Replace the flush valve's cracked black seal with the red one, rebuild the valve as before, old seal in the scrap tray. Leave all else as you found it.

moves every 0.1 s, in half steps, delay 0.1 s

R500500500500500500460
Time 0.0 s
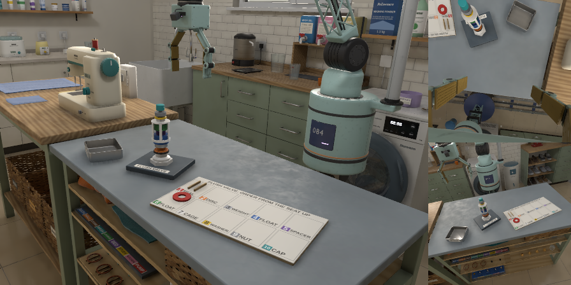C519 R479552587500600500433500574176e565396624

R497496488500500500460
R492490469500500500460
R483484442500498500460
R477480417500498500460
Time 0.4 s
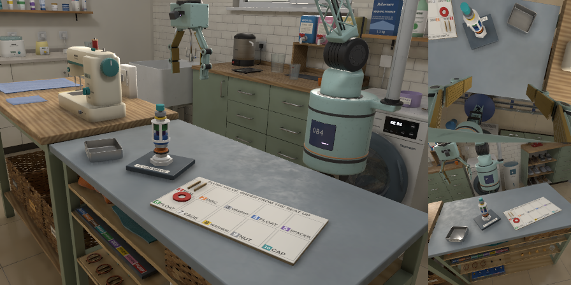C519 R478551583500600500433500574149e565396623

R474480402500498500460
R472482396500498500460
R471484397498496501460
R471490397498496501460
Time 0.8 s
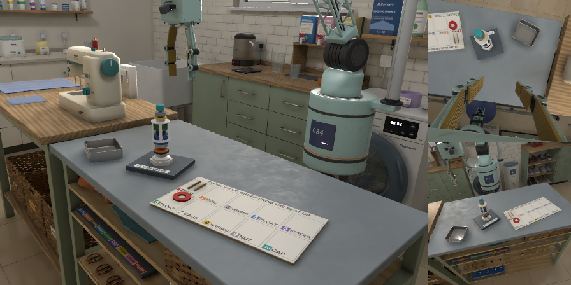C519 R472546564500600501432499573091e562401613

R470494395498496501462
R470498395
R471500397496498501500
R472500399
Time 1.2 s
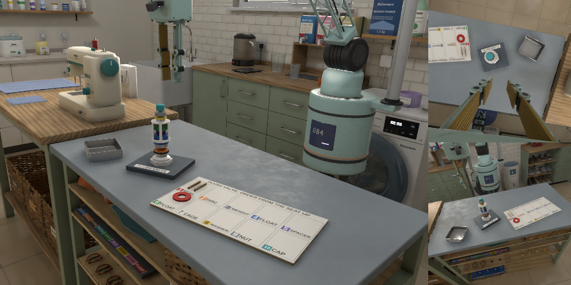C519 R466545542501600502430499572046e556409601

R473502412497498502500
R481504431497498502500
R489502462
R495500484
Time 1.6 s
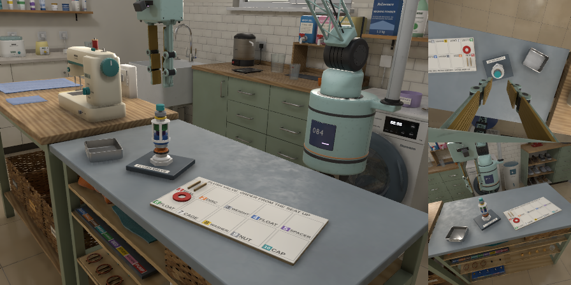C519 R462545526501600501430500571046e551419590

R499500498
hold
hold
hold
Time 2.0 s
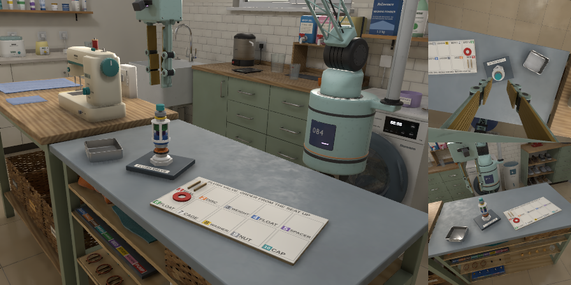C519 R461545525500600500430500571046e550419590

R499510491
R499522484
R499548484
R500564493
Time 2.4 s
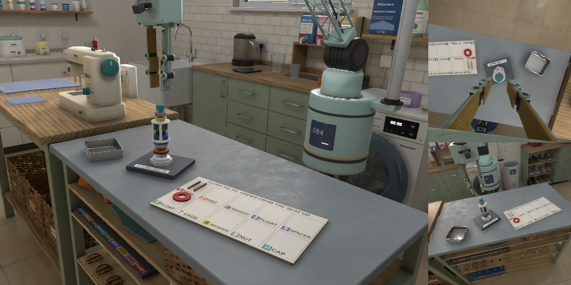C519 R461548523500600500429500571046e550420589

R500564500
R500550500
R501534502
R500524500
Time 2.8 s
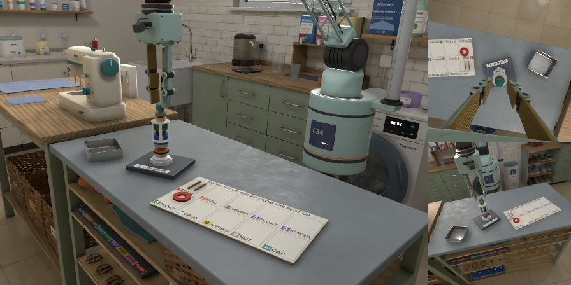C519 R461560522500600500429500571046e547424586

hold
hold
hold
R500500500
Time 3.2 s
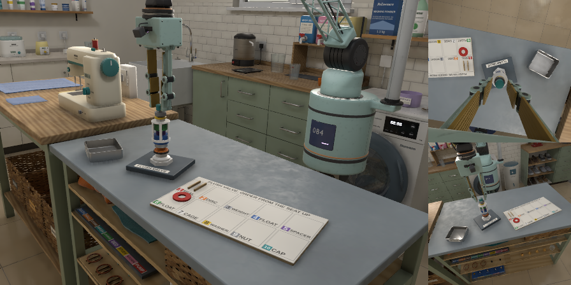C519 R461562523500600500429500571046e546425586

R500500500500500500460
R500500500500500500460
R500500500500500500460
R500500500500500500465
hold
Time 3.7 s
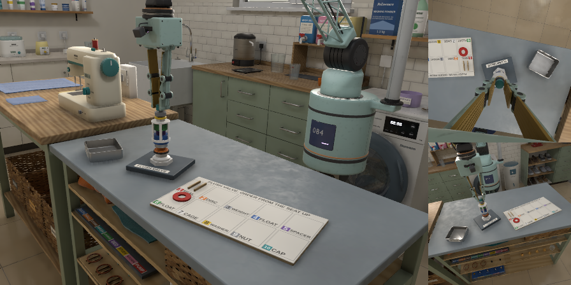C519 R461562522500600500429500571025e546425586

hold
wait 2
R500494500
R500486500
R500478500
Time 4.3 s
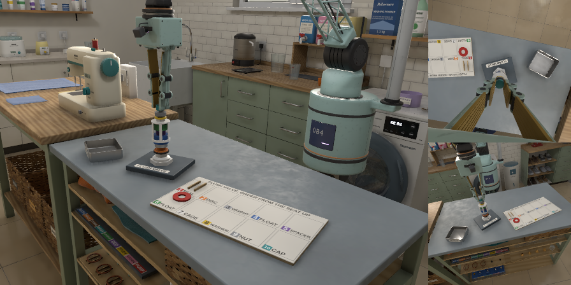C519 R461562522500600500430500571023e546425586

R500470500
R500486500
hold
hold
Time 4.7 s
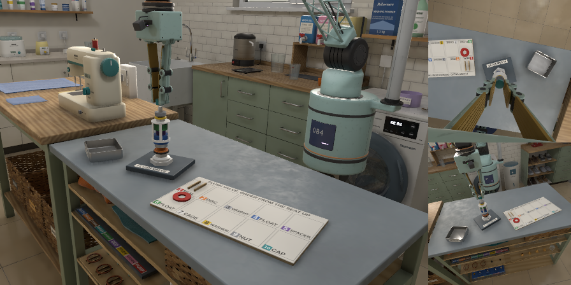C519 R461558522500600500430500571023e547423587

hold
R511486488
R525474472
R548478445
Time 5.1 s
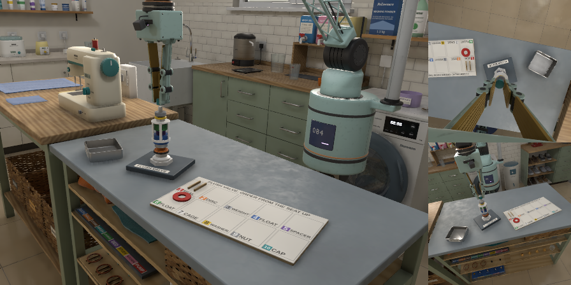C519 R462557521500600499430501571023e548423586

R562498423
R572518410
R574526408
R573534411
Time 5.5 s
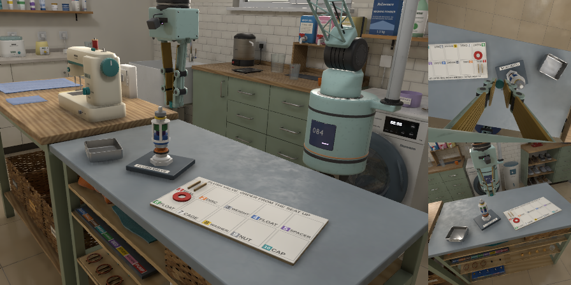C519 R475557505500600501430499571023e554423579

R573540414
R571542415
R571542415
R570542413
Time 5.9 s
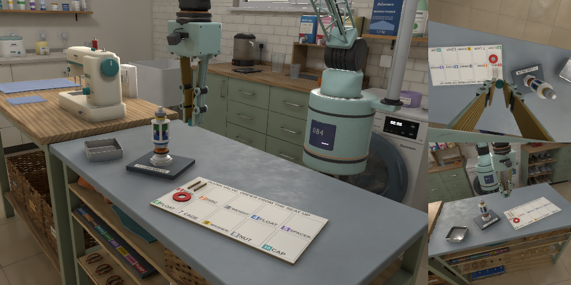C519 R490565487500600501430499571023e560427567

R570542413
R570542413
R571542415
R572542412
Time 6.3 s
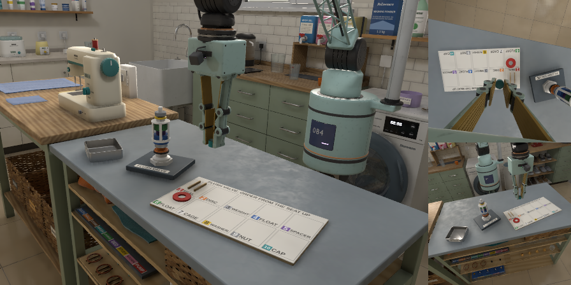C519 R504574469500600501430499571023e566434555

R570542413
R570542413
R571542415
R571542415
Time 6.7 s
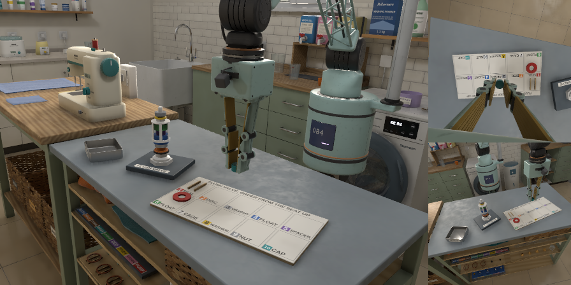C519 R519582452500600501430499571023e572443543

R570542413
R570542413
R570544413
R566552418
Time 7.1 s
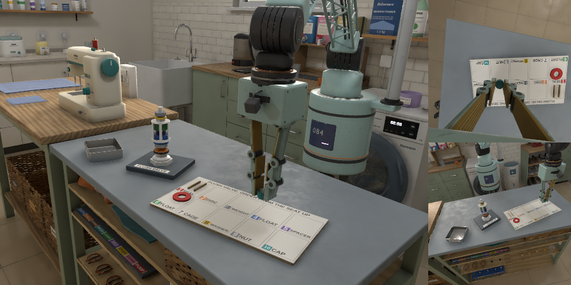C519 R534591434500600501430499571023e579454530

R558560428
R540564452
R520562475
R503546493
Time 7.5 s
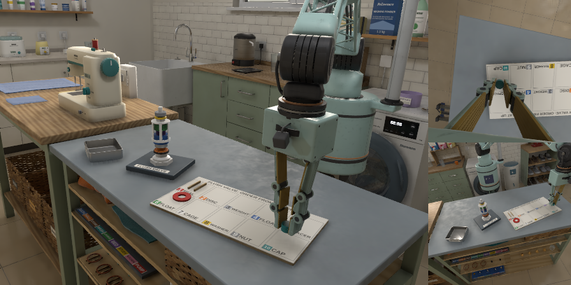C519 R544603421500600502429499571023e585468520

R498530501
R497514502
R498502501
hold
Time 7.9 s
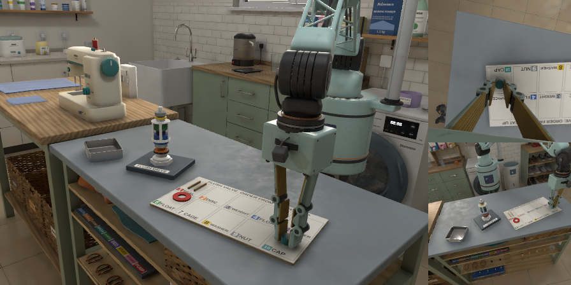C519 R544608421500600500429500571023e584471519

hold
R500500500500500500511
hold
hold
hold
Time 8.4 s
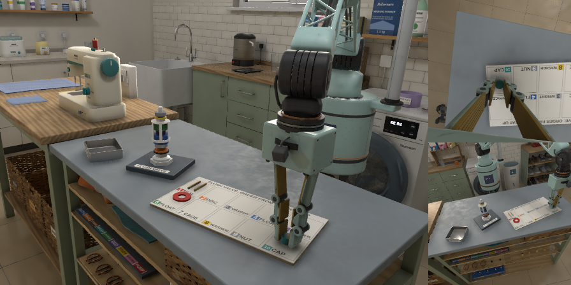C519 R544608421500600500429500571024e585471519

hold
hold
R500498500
R500478500
R498456504500504500517
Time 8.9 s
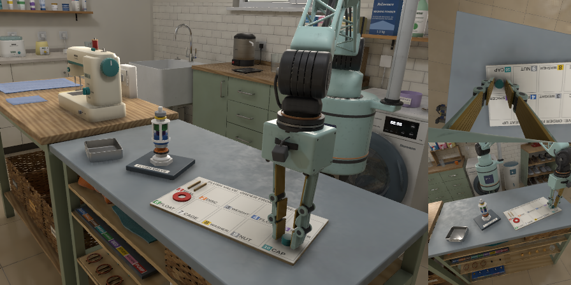C519 R544608421500600500429500571035e584471519

R481436522500522500500
R463434546500540500500
R446440567500552500500
R438450577502554499500
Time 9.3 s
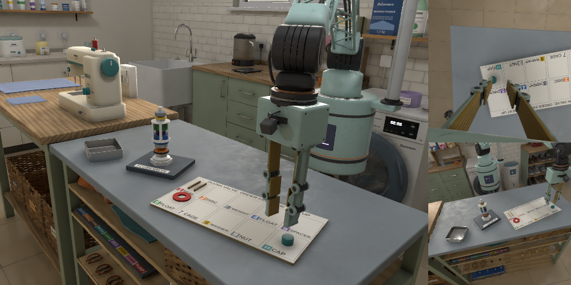C519 R539596427500600499444501583050e584462524

R433458580502554499500
R433460580503552498500
R434456582502552499500
R431460581503552501500
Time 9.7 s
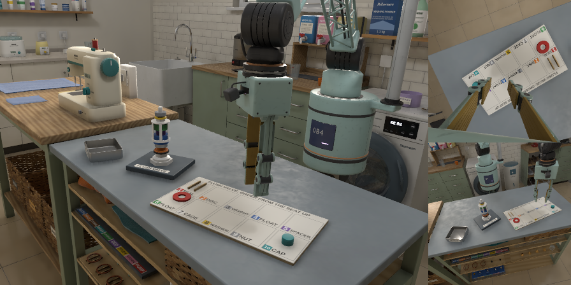C519 R526587443500600499480501598052e577449535

R434458582503552501500
R435456579504552499500
R433458580504552499500
R433458580504552499500
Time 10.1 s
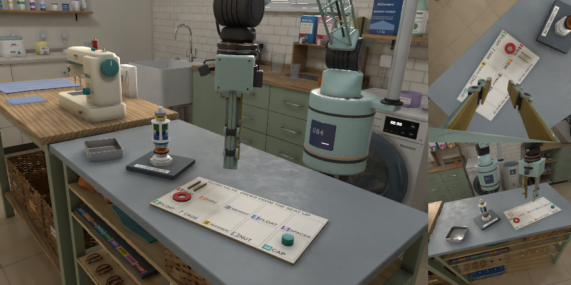C519 R512578460500600499518501598052e571439547

R433460580503552501500
R433458580502552499500
R434458582502552499500
R433458580503552501500
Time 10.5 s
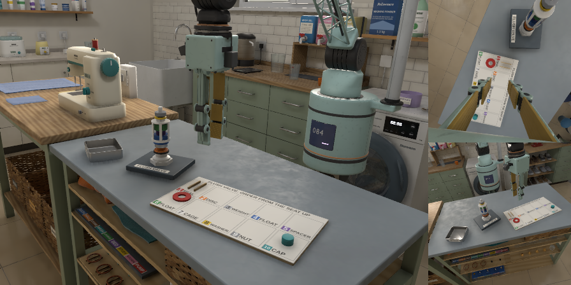C519 R499569477500600498553501585052e565432558

R433460580503554501500
R434458582503554501500
R434462582503552501500
R431466581503552501500
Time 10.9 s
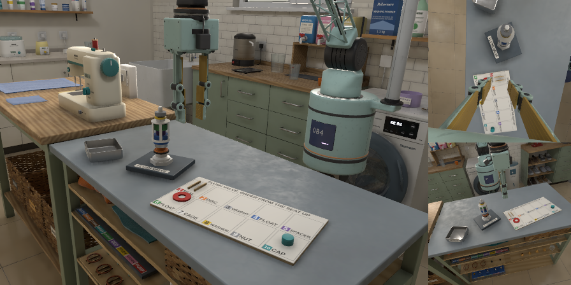C519 R485561494500600499581501558052e559426570

R430474582503552501500
R429482585503552501500
R432492585503552501500
R433498580503550501500
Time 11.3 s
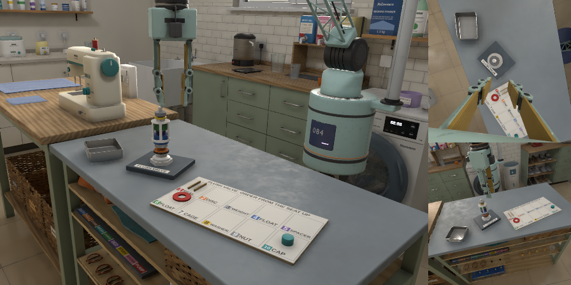C519 R471556511500600499597500524052e553423580

R447510561503538501500
R468518538503522501500
R488516518501510502500
hold
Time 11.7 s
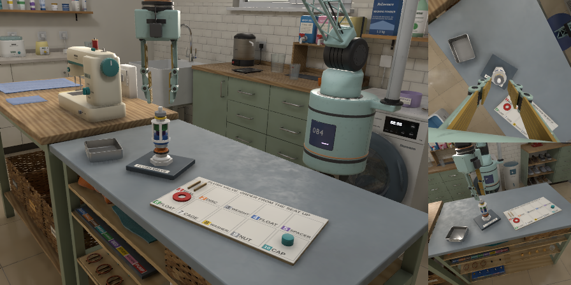C519 R461558522501600499600499500052e547424586

hold
hold
hold
hold
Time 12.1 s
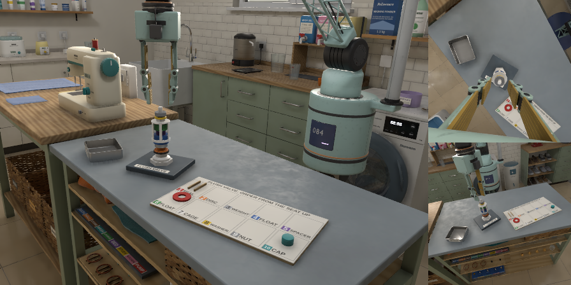C519 R461558523500600499600500500052e547423587

R500514500
R500530500
R500540500
R499534498
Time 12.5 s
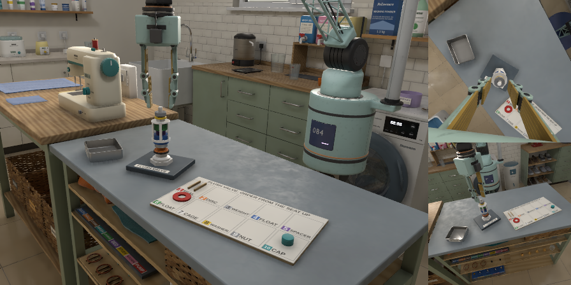C519 R461562523500600500600500500052e546424586

R500524500
R500520500
hold
R500504500
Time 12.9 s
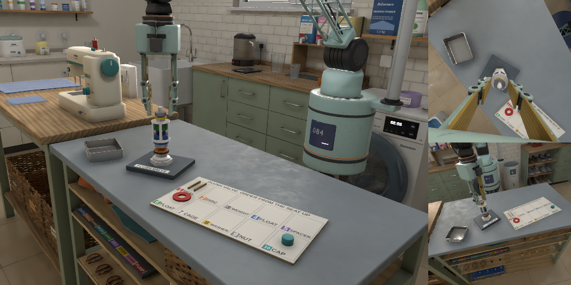C519 R461567523500600500600500500052e545427585

hold
R500500500501500502460
R500500500500500500460
R500500500500500500460
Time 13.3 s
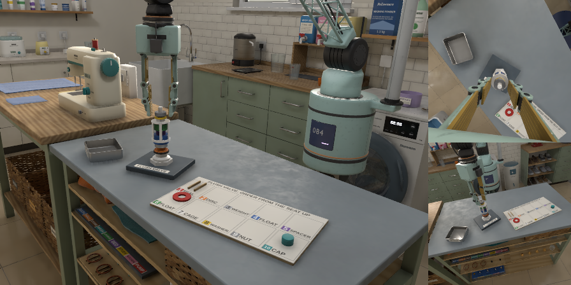C519 R461568522500600500600500500052e545427585

hold
R500500500500500500460
R500500500500500500490
R500500500500500500490
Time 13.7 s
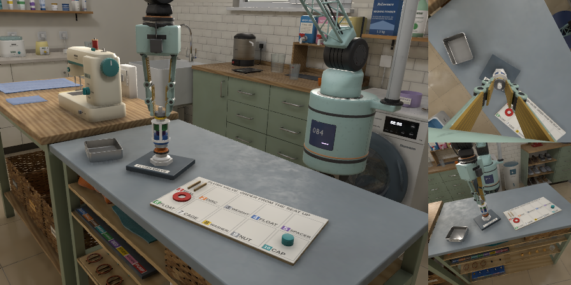C519 R461567523500600500600500500032e545427585

R500500500500500500490
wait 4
R500498500500484500500
R500496500500464500500
R500496500500442500500
R500496500500426500500
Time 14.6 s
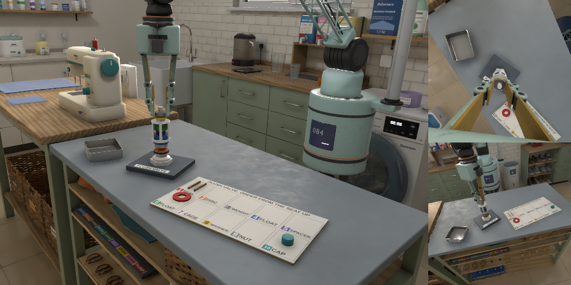C519 R461567523500600500599500512032e545427585

R500496500500416500500
R502496499500414500500
R502496499500414500500
R502496499500416500500
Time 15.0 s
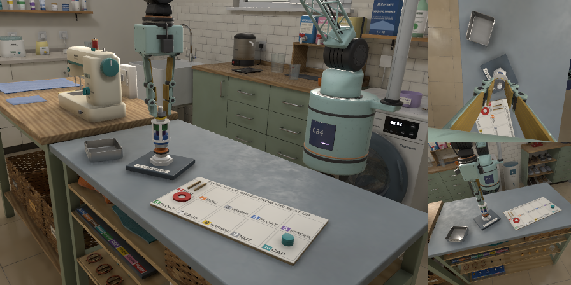C519 R461567523500600500577500564032e545427585

R500496500500416500500
R500496500500414500500
R502496499500414500500
R503496501500414500500
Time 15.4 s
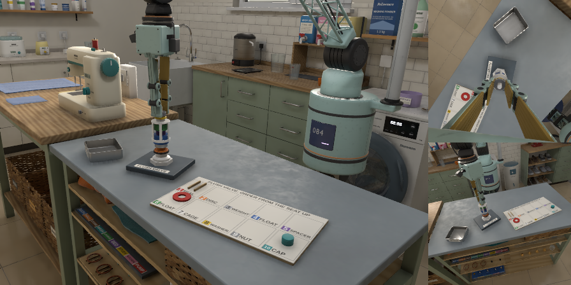C519 R461567522500600500527500596032e545427585

R503496501500414500500
R503496501500414500500
R503496501500414500500
R501496502500414500500
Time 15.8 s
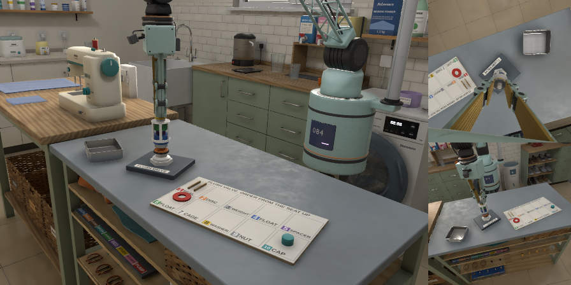C519 R461567522500600500466500594032e545427585

R501496502500416500500
R501496502500416500500
R501496502500414500500
R501496502500414500500
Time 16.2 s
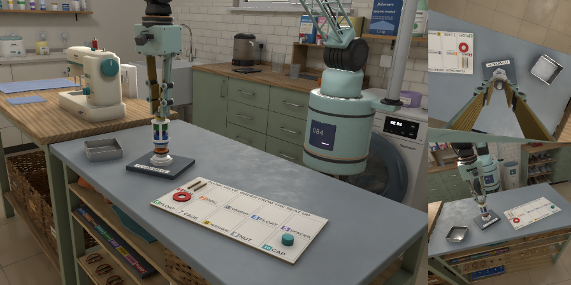C519 R461567522500600500418500557032e545427584

R501496502500414500500
R501496502500414500500
R501496502500414500500
R501496502500416500500
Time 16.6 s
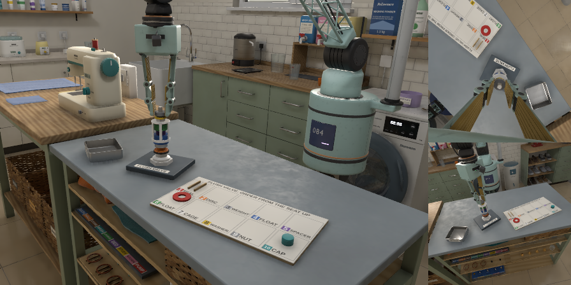C519 R461567522500600500400500499032e545427584

R499496503500416500500
R499496503500414500500
R499496503500414500500
R499496503500414500500
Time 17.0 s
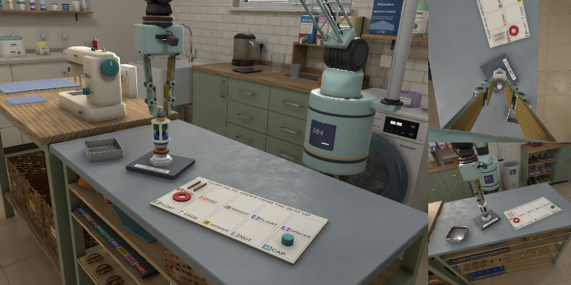C519 R461567522500600500419500441032e545427584

R498496501500414500500
R498496501500416500500
R498496501500416500500
R498496501500414500500
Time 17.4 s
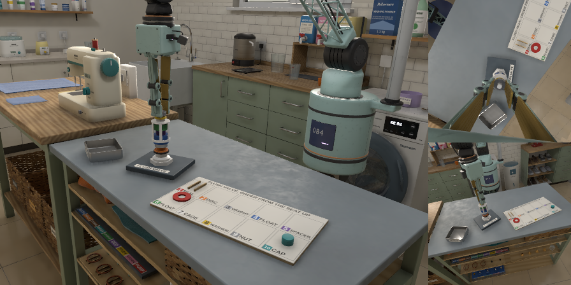C519 R461567522500600500468500405032e545427584

R498496501500414500500
R498496501500414500500
R498496501500434500500
R498496501500466500500
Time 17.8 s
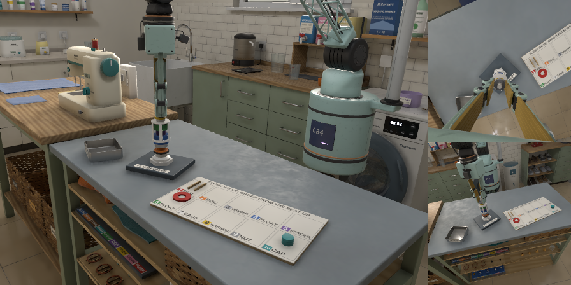C519 R461567522500600500529500404032e545427585

hold
hold
R500500500500500500500
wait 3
R500500500500500500513
hold
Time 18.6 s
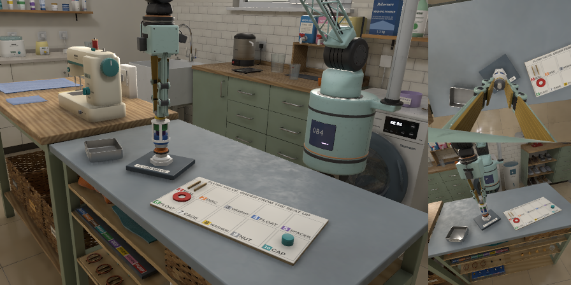C519 R461567522500600500543500410032e545427585

hold
hold
R500500500500502500500
R500500500500514500500
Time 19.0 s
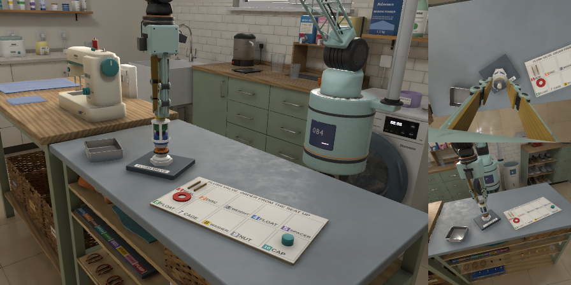C519 R461567522500600500543500410045e545427585

R498500501500530500500
R498500501500554500500
R500500500500572500500
R502500499500582500500
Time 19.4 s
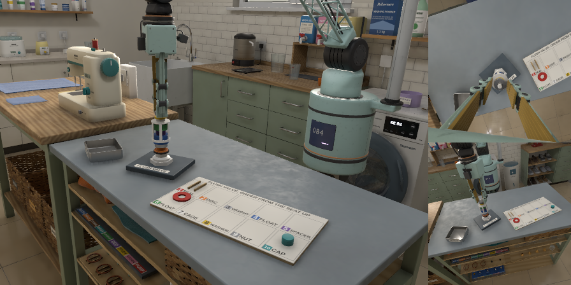C519 R461567523500600500523500403045e545427585

R500500500500584500500
R500500500500584500500
R500500500500584500500
R500500500500584500500
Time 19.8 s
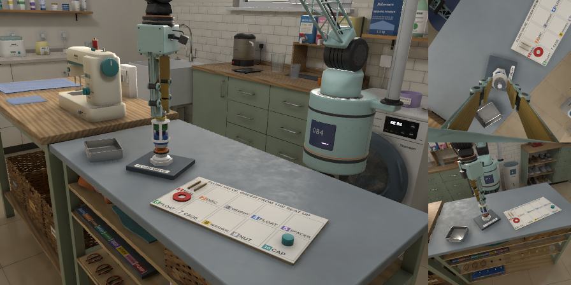C519 R461567523500600500465500406045e545427585

R500500500500586500500
R500500500500586500500
R500500500500584500500
R500500500500584500500
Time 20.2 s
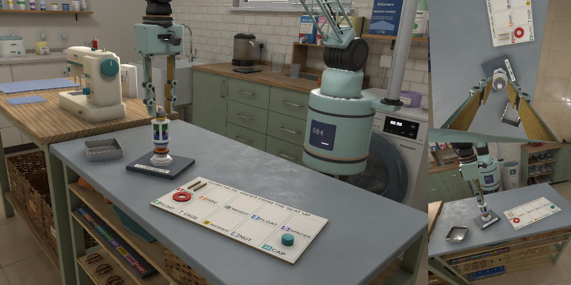C519 R461567523500600500417500444045e545427585

R500500500500584500500
R500500500500584500500
R500500500500584500500
R500500500500584500500
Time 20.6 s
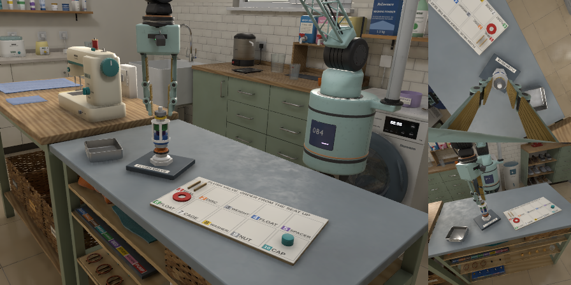C519 R461567523500600500400500501045e545427585

R500500500500584500500
R500500500500584500500
R500500500500584500500
R500500500500584500500
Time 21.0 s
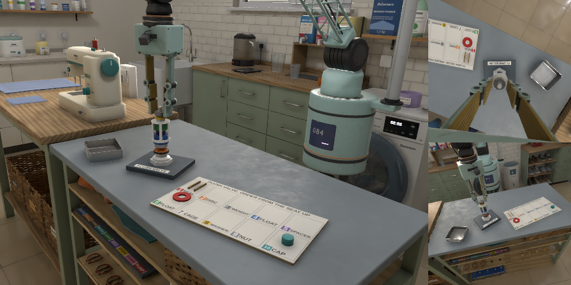C519 R461567523500600500419500558045e545427585

R500500500500584500500
R500500500500584500500
R500500500500586500500
R500500500500586500500
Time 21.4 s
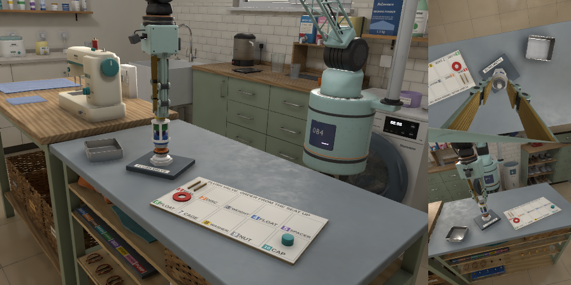C519 R461567523500600500466500594045e545427585

R500500500500584500500
R500500500500584500500
R500500500500584500500
R500500500500584500500
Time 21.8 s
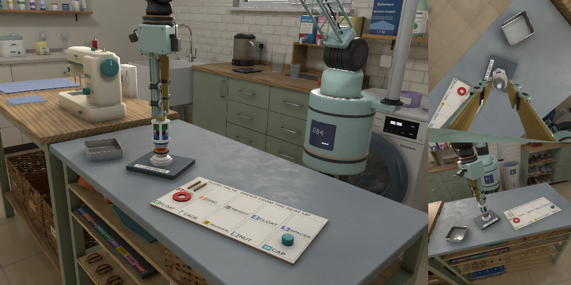C519 R461567523500600500527500596045e545427585

R500500500500584500500
R500500500500584500500
R500500500500584500500
R500500500500584500500
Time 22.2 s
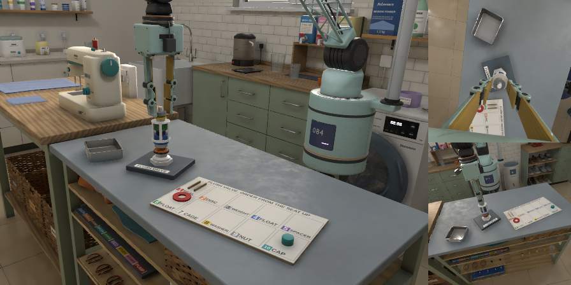C519 R461567523500600500577500564045e545427584

R500500500500584500500
R500500500500584500500
R500500500500584500500
R500500500500584500500
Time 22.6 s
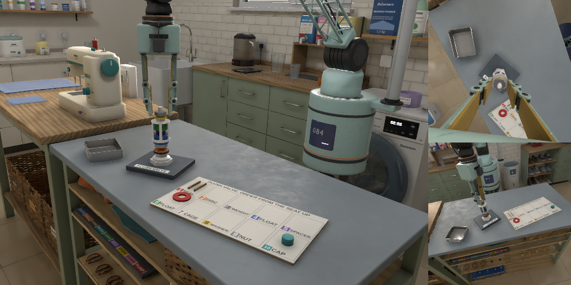C519 R461567523500600500600500508045e545427584

R500500500500560500500
R500500500500528500500
hold
R500500500500498500460
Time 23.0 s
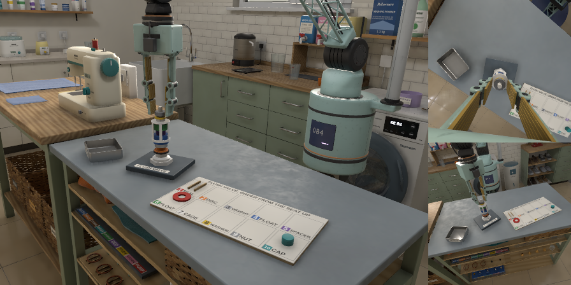C519 R461567523500600500594500466045e545427585

R500500500500498500460
R500500500500500500460
R500500500500500500460
hold
